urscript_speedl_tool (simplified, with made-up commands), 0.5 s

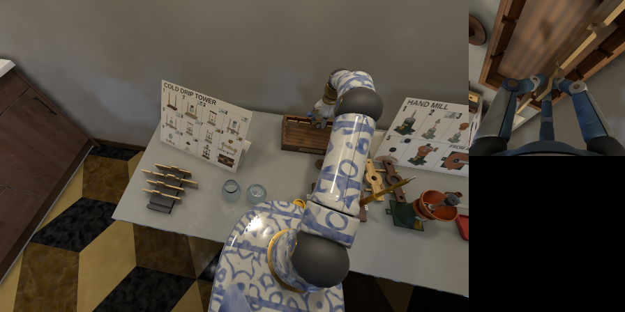R 398 721 588, 5 100 -3, 5 3 100, 1, tips 0 -11 146, 2 5 143, -7 4 146. Base. Head 12 60. Camera 812, 0 87 50, 100 0 0

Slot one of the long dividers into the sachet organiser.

speedl(in_tool([0.003, 0.002, 0.059, 0.00, -0.06, 0.00]), a=5)
rq_move(215)
set_thumb([0.000, 0.000, 0.000])
set_index([0.000, 0.000, 0.000])
set_middle([0.000, 0.000, 0.000])
set_base([0.000, 0.000, 0.000])
set_head([0.00, 0.00])
